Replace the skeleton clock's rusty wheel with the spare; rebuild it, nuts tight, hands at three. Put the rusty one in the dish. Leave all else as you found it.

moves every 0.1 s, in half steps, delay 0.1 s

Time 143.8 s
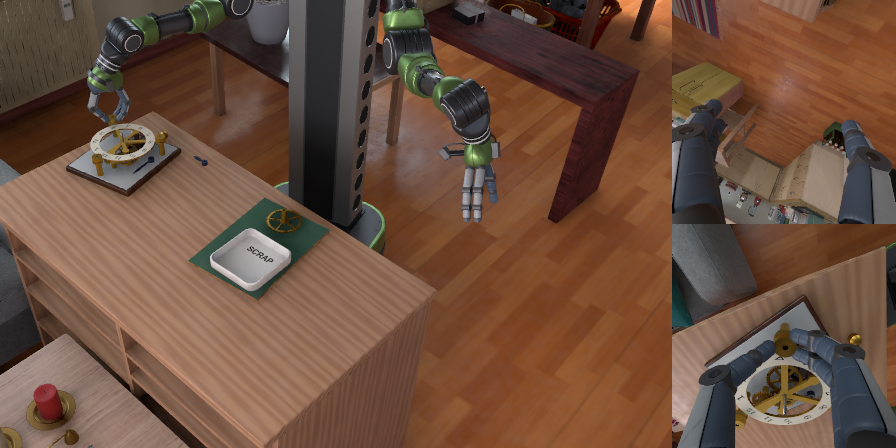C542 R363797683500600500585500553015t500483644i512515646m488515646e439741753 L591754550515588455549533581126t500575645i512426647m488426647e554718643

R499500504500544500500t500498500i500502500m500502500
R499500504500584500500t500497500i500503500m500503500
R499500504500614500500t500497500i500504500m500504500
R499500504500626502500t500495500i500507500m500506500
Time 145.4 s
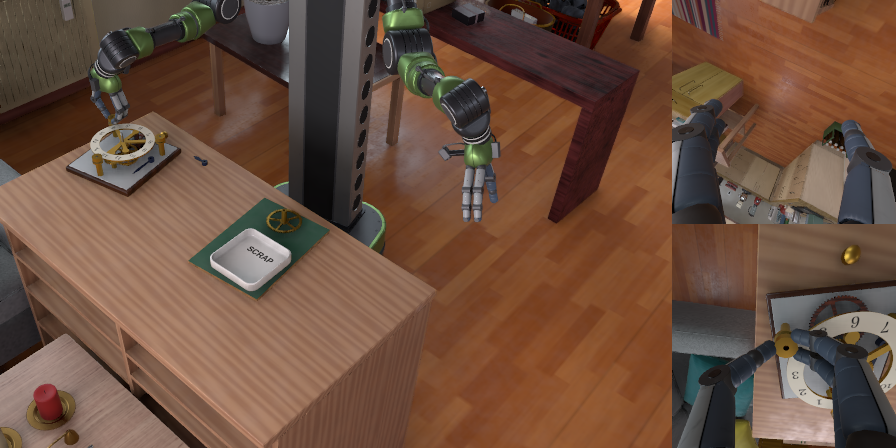C542 R363797683501600500592499461015t500484644i512516645m488516645e432740743 L591754550515588455549533581126t500575645i512426647m488426647e554718644

R501498502498368501500t500513495i500489496
R501498502498374501500m500490497
R500496502498402501500
R500494502498444501500
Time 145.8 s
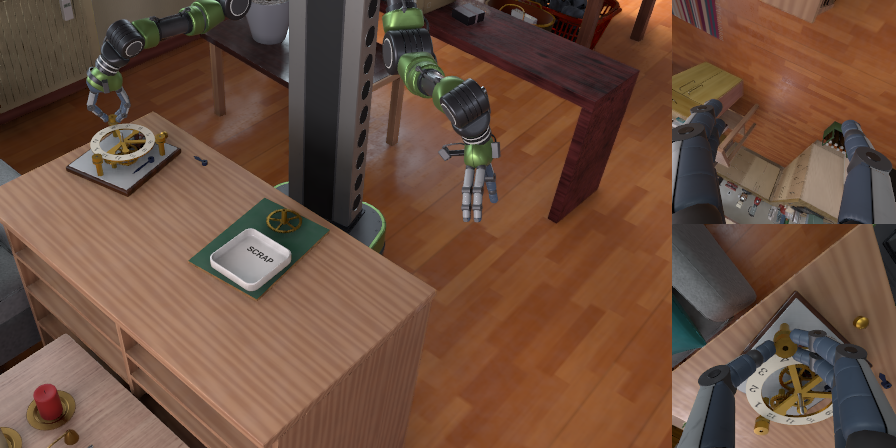C542 R363797683501600501595499531015t500483644i512515645m488516645e438741751 L591755550515588455549533581126t500575645i512426647m488426647e554718643

hold
hold
R499494504
hold
hold
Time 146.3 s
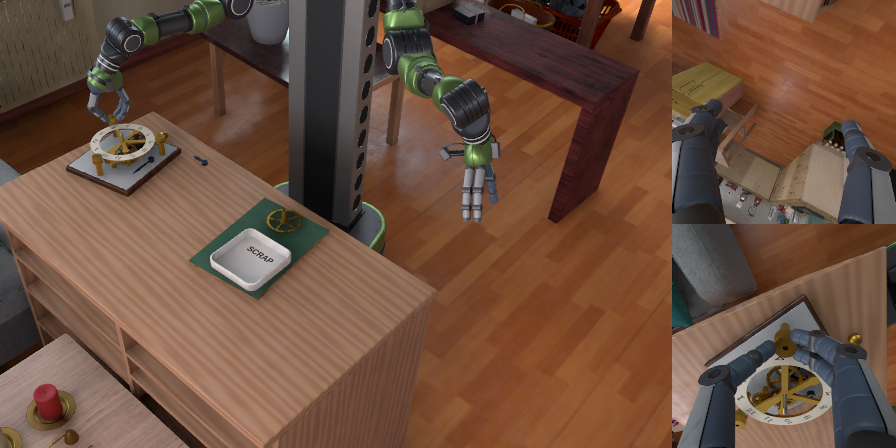C542 R363797683500600500585500553015t500483644i512515645m488516646e439741753 L590755550515588455549533581126t500575645i512426647m488426647e554718643

R499496504t500509497i500493498m500493498
R499498504500508500500t500503499i500498499m500498499
R501500504500544500500t500499500i500501500m500501500
R501500504500584500500t500498500i500502500m500502500
R499500504500614500500t500497500i500504500m500503500
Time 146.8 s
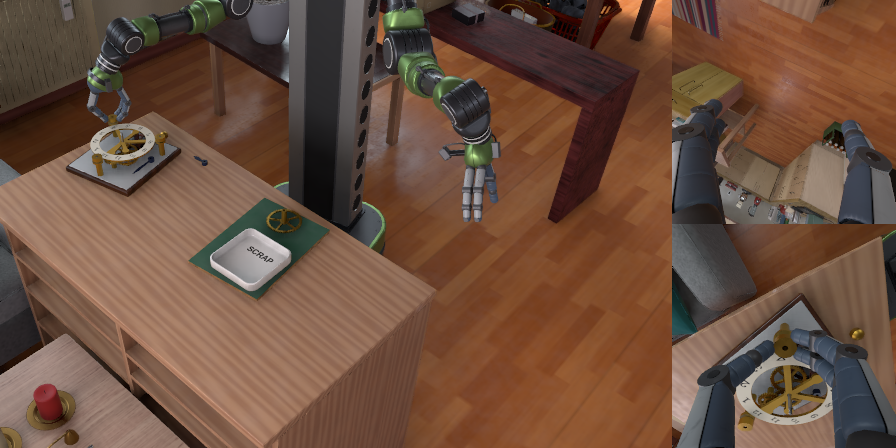C542 R363797683500600500589500546017t500482644i512516646m488517646e439741752 L591754550515588455549533581126t500575645i512426647m488426647e554718643

R499500504500626502500m500504500
R497498503500632502500t500499500
R499498504500634502500t500500501i500499501m500499501
R500498502500634500500t500502501i500497501m500497501
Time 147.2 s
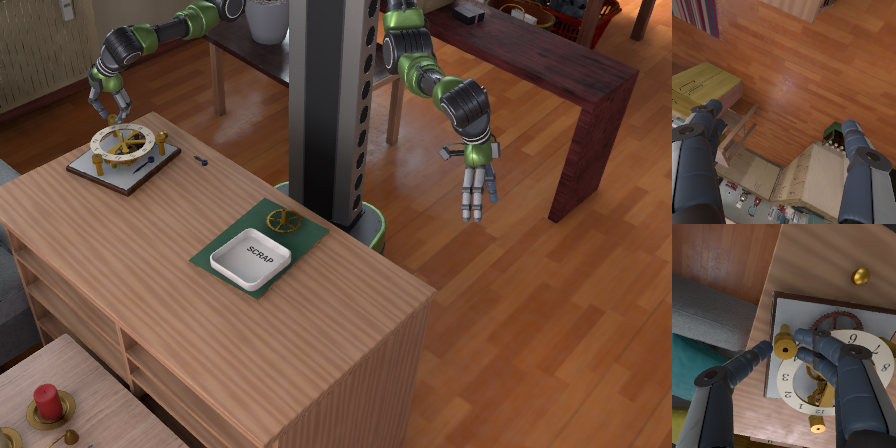C542 R363797683500600499597499474024t500479644i512519646m488520646e434740746 L591755550515588455549533581126t500575645i512426647m488426647e554718643

R500498502502630500500t500503501
R500498502502596499500t500501500i500501500m500499500
R500498502502546499500t500502499i500498499m500497499
R500498502500478498500t500507497i500493497m500492497
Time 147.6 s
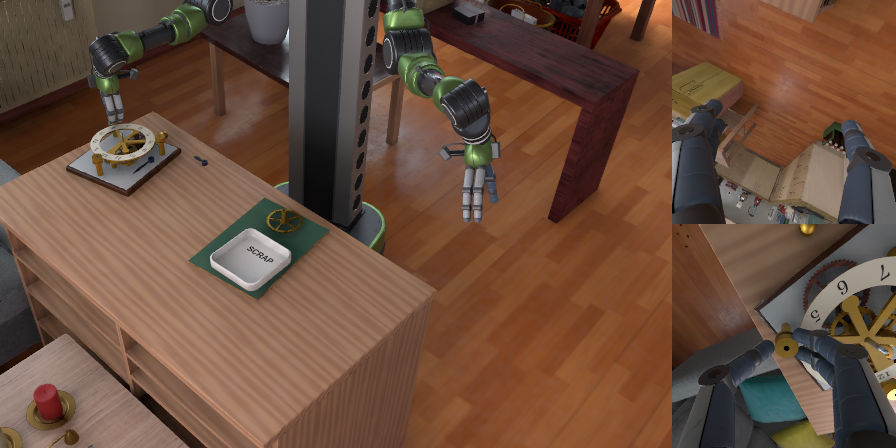C542 R363797683499600500548500412021t500481645i512518647m488520647e426738736 L591755550515588455549533581126t500575645i512426647m488426647e554718643

R498500501499420498500t500513494i500488496m500488495
R498498501498384500500t500514494i500488496m500487495
R498498501500370500500i500488496m500487496
R500498500500366502500
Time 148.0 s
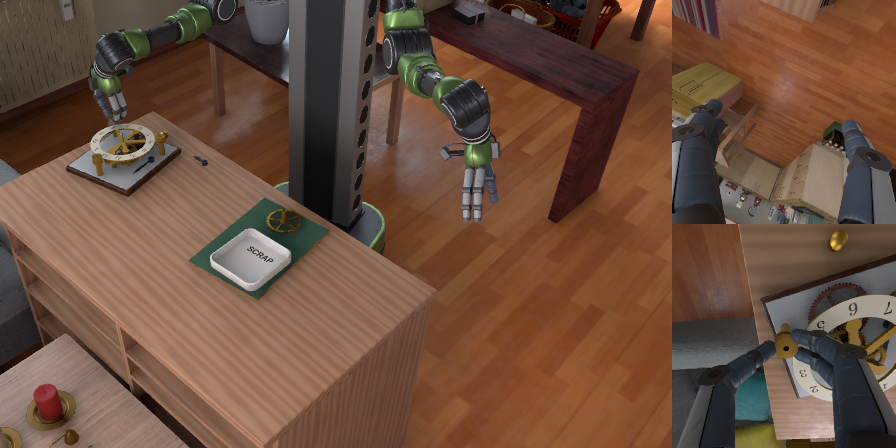C542 R363797683501600500582499443016t500483644i512516646m488518646e430739740 L591754550515588455549533581126t500575645i512426647m488426647e554718644

R500498500500366500500
R500498500498370500500t500513495
R500498502498374501500
R500496502496404501500
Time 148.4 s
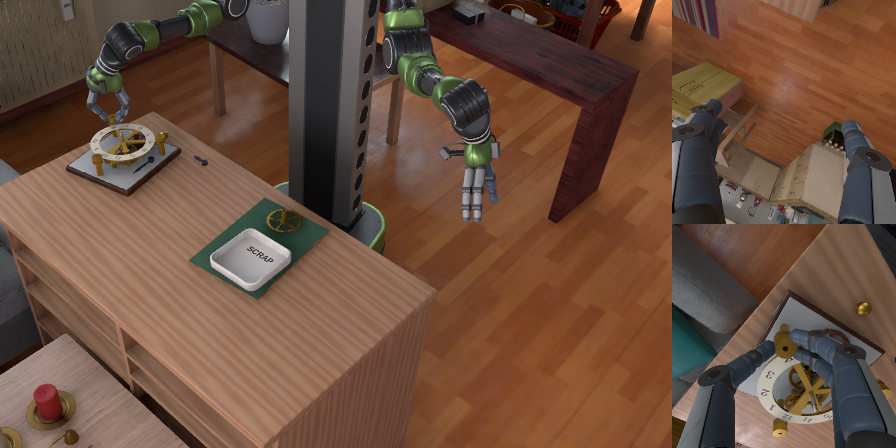C542 R363797683501600501598499522016t500483644i512515646m488517646e437741750 L590754550515588455549533581126t500575645i512426647m488426647e554718643

R500494502498444501500
hold
R500494502
R500494502498500500500
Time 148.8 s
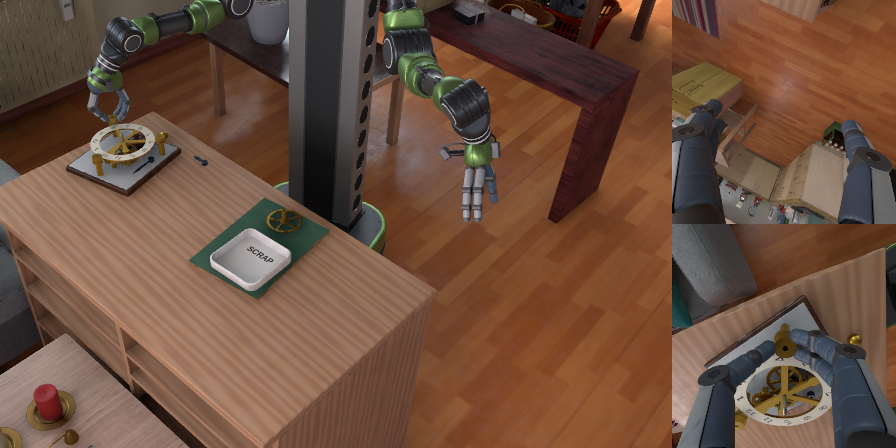C542 R363797683500600501585500553016t500483644i512515646m488517646e439741753 L591755550515588455549533581126t500575645i512426647m488426647e554718643

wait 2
R501496502t500510497i500493498m500491497
R500498502500508500500t500503499i500498499m500497499
R501500504500544500500t500499500i500501500m500501500
R501500504500584500500t500498500i500502500m500502500
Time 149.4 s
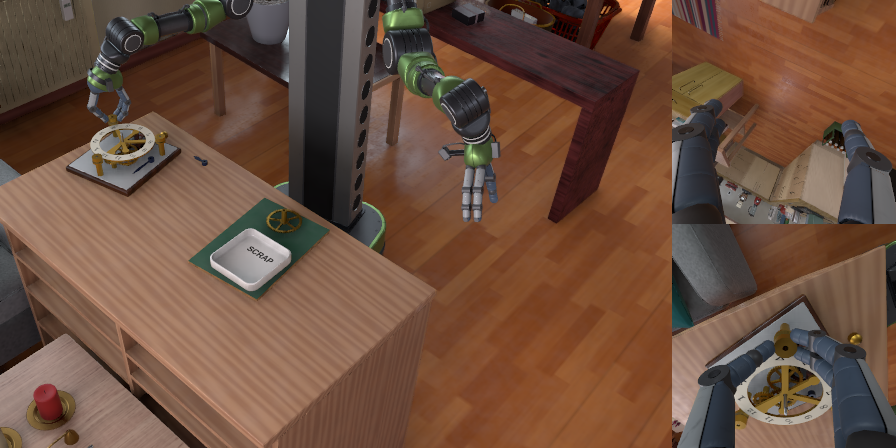C542 R363797683500600500587500550017t500482644i512516646m488518647e439741753 L591754550515588455549533581126t500575645i512426647m488426647e554718643

R501500504500614500500t500497500i500503500m500503500
R499500504500626502500t500497500i500504500m500504500
R497498503500632502500
R497498503500634502500t500500501i500498501m500497500
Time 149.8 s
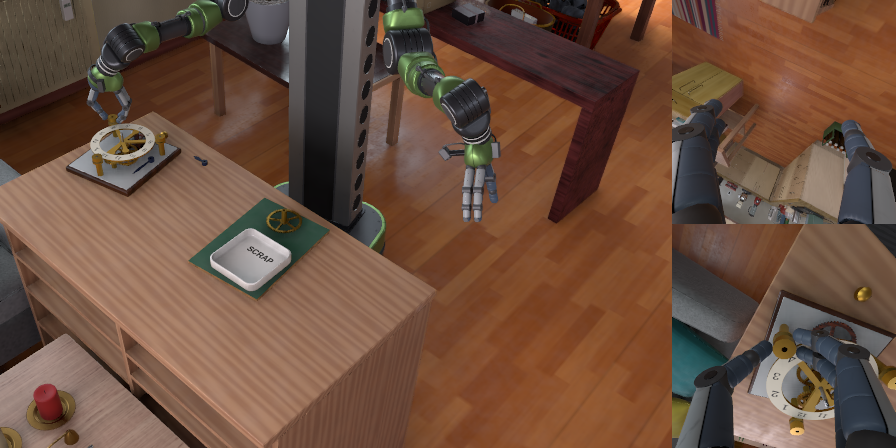C542 R363797683501600500599499484025t500478644i512519646m488521647e436741748 L591755550515588455549533581126t500575645i512426647m488426647e554718643

R500498502500634500500t500503501m500495500
R501498502502630500500i500497500m500495500
R501498502502596499500t500504501i500499500
R500498502502548499500t500502499i500497499m500497499
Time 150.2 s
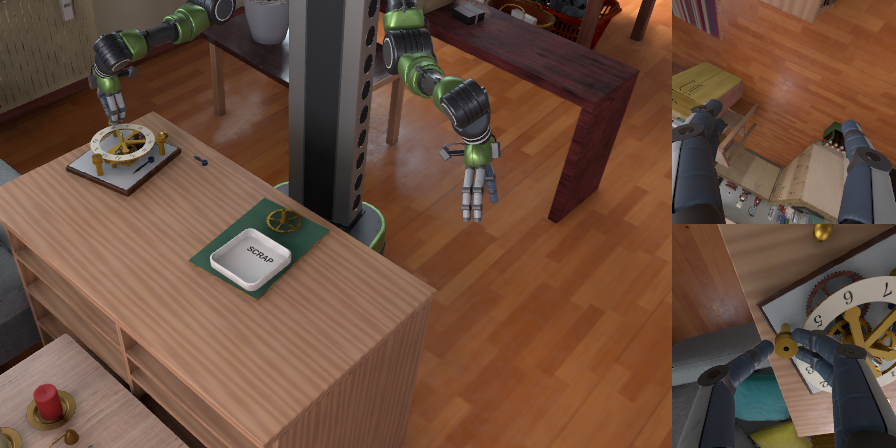C542 R363797683499600500556500417020t500480645i512517647m488519647e428739738 L591755550515588455549533581126t500575645i512426647m488426647e554718643

R498500501500478498500t500507497i500493497m500493497
R498500501499420498500t500510495i500490496m500490496
R498500501498382500500i500490496m500490496
R498498501498370500500t500507497i500491497m500492497
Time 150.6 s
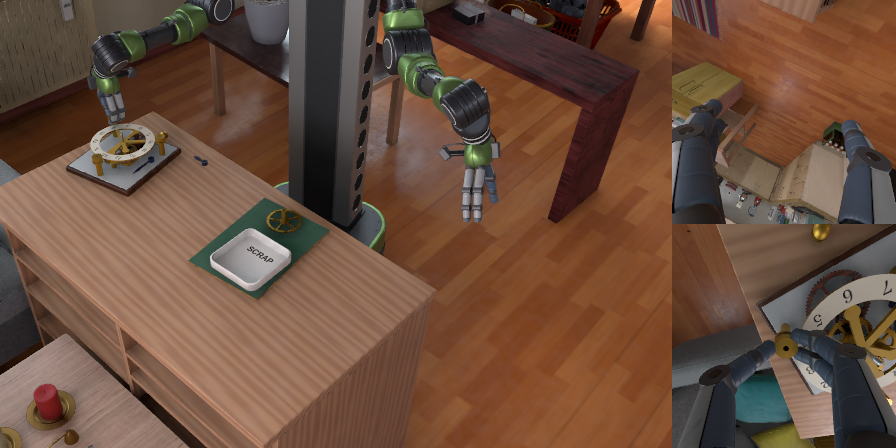C542 R363797683500600500569500428016t500483644i512516646m488517646e428738737 L591755550515588455549533581126t500575645i512426647m488426647e554718643

R500498502500366500500t500508497
R500498500500366500500t500510496i500490497m500491497
R500498500498370501500t500512495i500489496m500490496
R500498500498374501500t500513495i500489496m500489496
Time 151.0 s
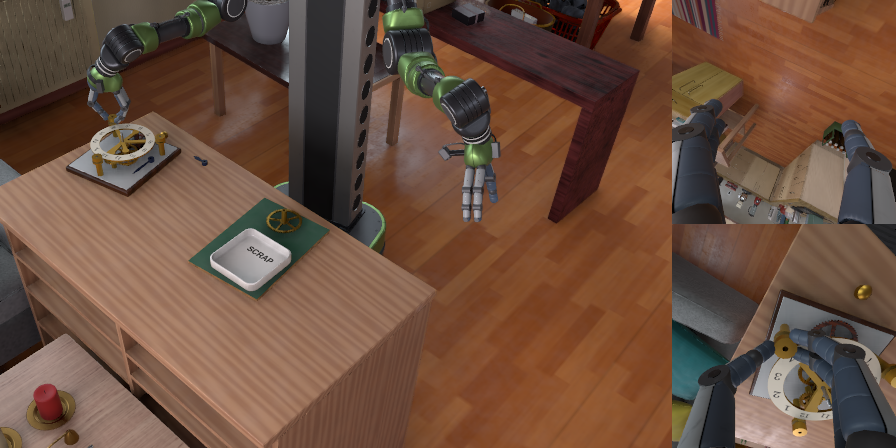C542 R363797683501600501600499502015t500483644i512515646m488516646e435740748 L591755550515588455549533581126t500575645i512426647m488426647e554718643

R500496502496404501500
R500494502498446501500
R500494502
hold
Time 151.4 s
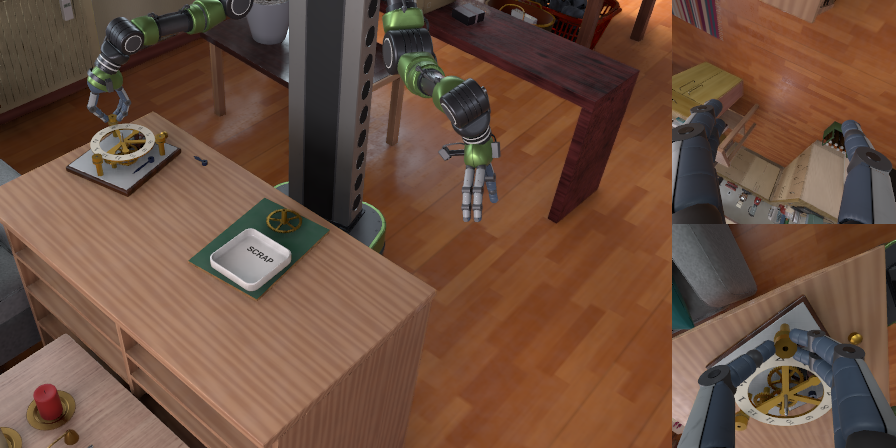C542 R363797683500600501585500552015t500483644i512514646m488516646e439741753 L591755550515588455549533581126t500575645i512426647m488426647e554718643

hold
R500494502498500500500m500490497
R500496502t500506498i500495498m500495498
R500498502498508500500t500499500i500501500m500500499
R501498504500544500500t500498500i500502500m500501500
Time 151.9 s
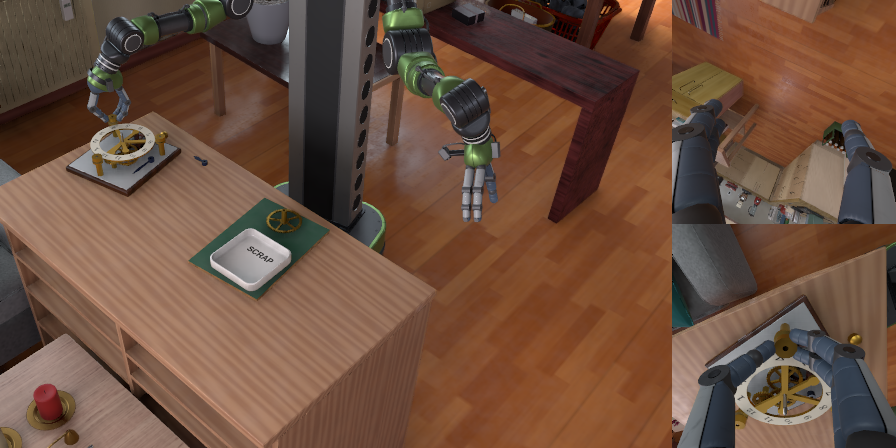C542 R363797683500600500585500553015t500483644i512515646m488516646e440741753 L590754550515588455549533581126t500575645i512426647m488426647e554718643

R501498504500584500500t500497500i500502500m500502500
R501500504500614500500t500497500i500504500m500504500
R499500504500626500500t500497500
R498500501500632500500
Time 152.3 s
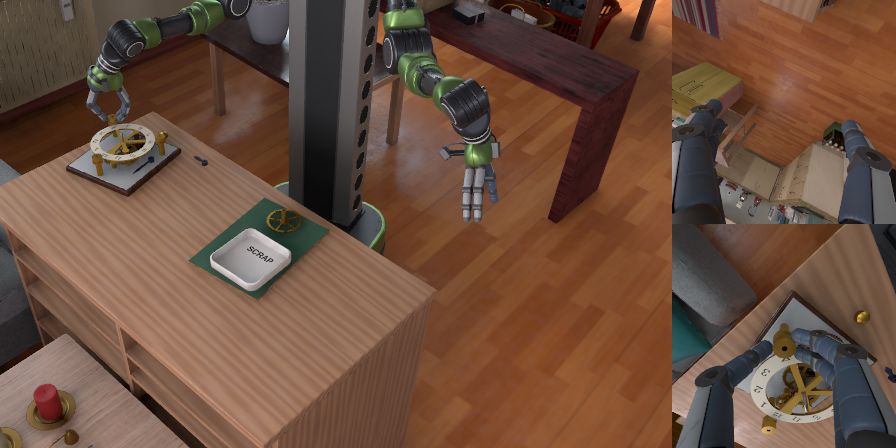C542 R363797683501600500599499514022t500479644i512518646m488519646e438741750 L591755550515588455549533581126t500575645i512426647m488426647e554718643

R498498501500634502500t500500501i500498500m500498500
R500498502502634500500t500503501i500496500m500496500
R501498504502630500500
R501498504502594500500t500504500i500501500m500497500
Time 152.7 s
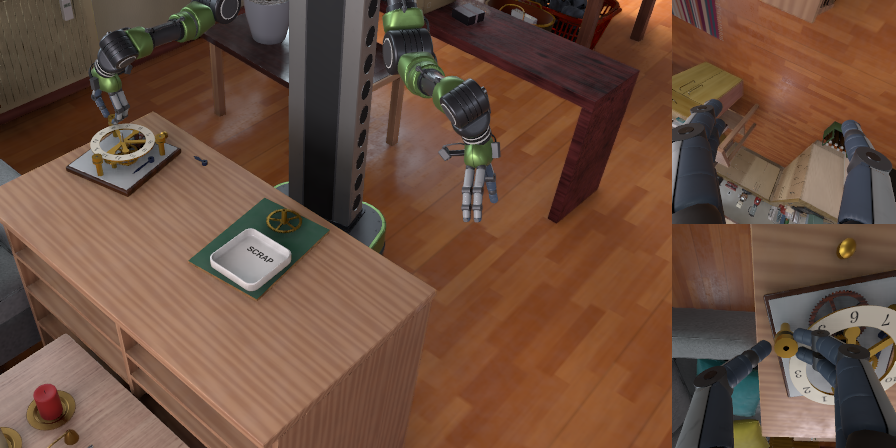C542 R363797683500600499584500445025t500477645i512519646m488520646e430739741 L591755550515588455549533581126t500575645i512426647m488426647e554718643

Rt500501500i500499500m500499500
R500500502500478498500t500505498i500495499m500495499
R498500501499420498500t500510496i500490497m500491497
R498500501500382498500t500514493i500487495m500488495
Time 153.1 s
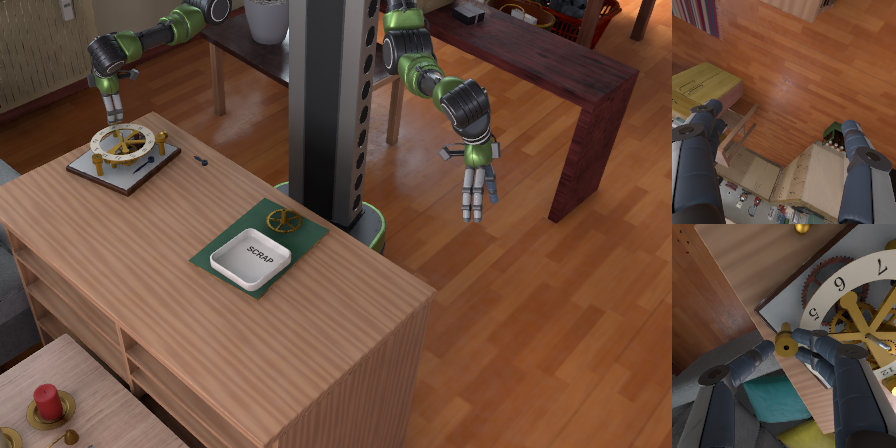C542 R363797683499600500550501413019t500482645i512517647m488519647e426738736 L591755550515588455549533581126t500575645i512426647m488426647e554718643

R500500502500370500500t500513494m500489496
R500500502500366500500t500514495i500487495m500488496
R500498502498366500500t500513495
R500498502498370500500
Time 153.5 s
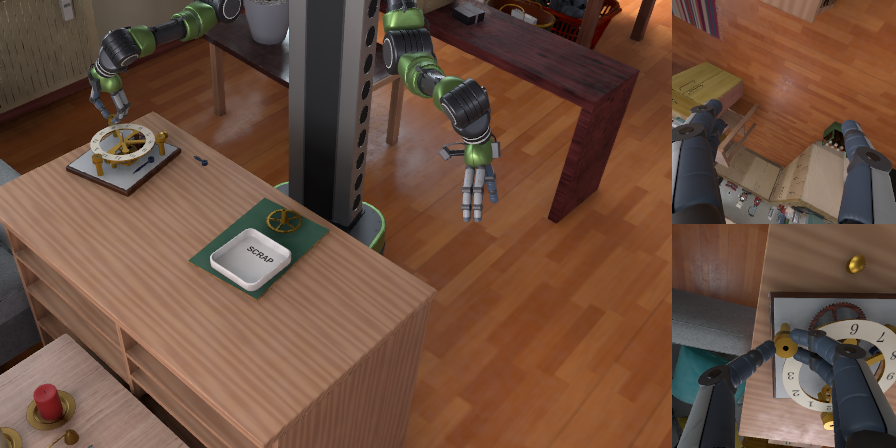C542 R363797683501600500596499471015t500484644i512515646m488516646e434740745 L591755550515588455549533581126t500575645i512426647m488426647e554718643

R501498502498374501500t500514495i500488496
R500498502497404503500
R500496502498444501500
R500494502
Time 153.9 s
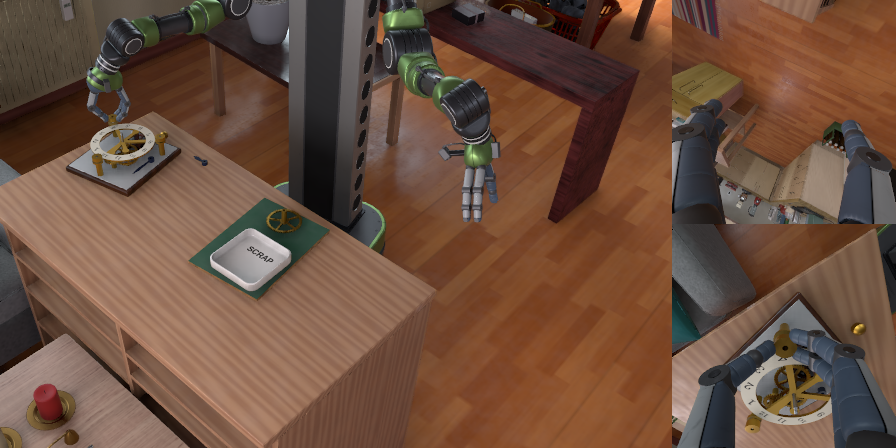C542 R363797683500600501589499545015t500483644i512514646m488516646e439741752 L591755550515588455549533581126t500575645i512426647m488426647e554718643

hold
hold
hold
Rt500513495i500489496m500490497
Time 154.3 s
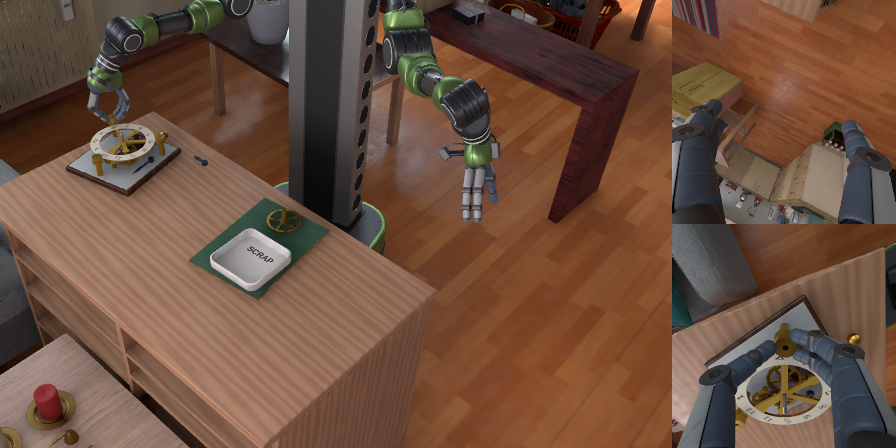C542 R363797683500600500585500553015t500483644i512515646m488516646e439741753 L590754550515588455549533581126t500575645i512426647m488426647e554718643

R499498504t500506498i500495498m500495498
R499500504500510500500t500499500i500501500m500500499
R501500504500544500500t500498500i500502500m500502500
R501500504500584500500t500497500i500503500m500502500
R499500504500612500500t500497500i500504500m500503500
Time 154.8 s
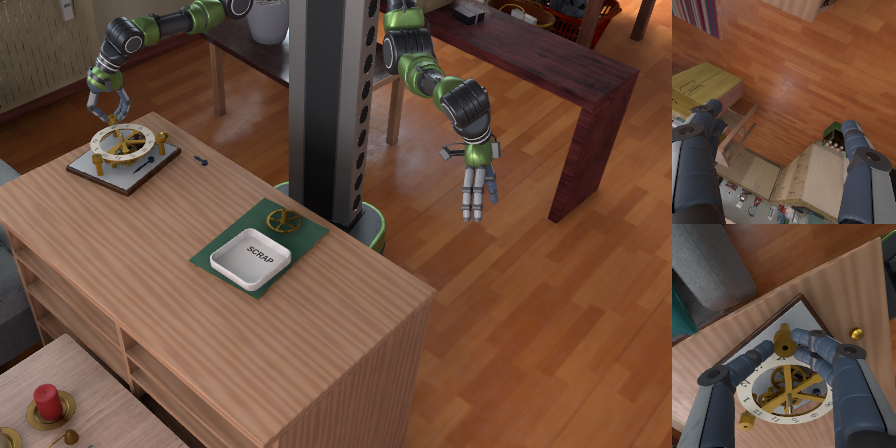C542 R363797683501600500592499540019t500481645i512516646m488518646e439741752 L591755550515588455549533581126t500575645i512426647m488426647e554718643

R499500504500626502500t500495500i500507500m500505500
R497500503500632502500t500495500
R500498502500634502500t500501501i500497500m500498500
R500498502500634500500i500495500
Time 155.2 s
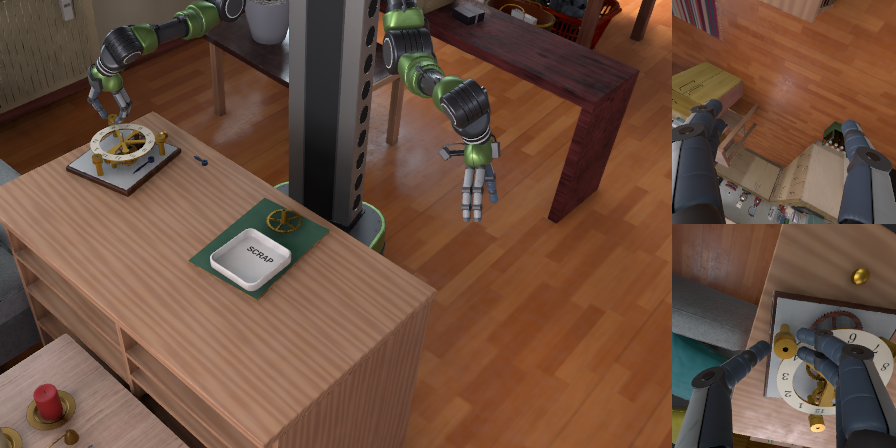C542 R363797683500600499593499464030t500475645i512522647m488522646e434740746 L591755550515588455549533581126t500575645i512426647m488426647e554718643

R501498502502632500500
R499498504502596500500t500505500i500497500m500496500
R499498504502546499500t500502500i500499500m500499500
R500500502500478498500t500506498i500496499m500495499
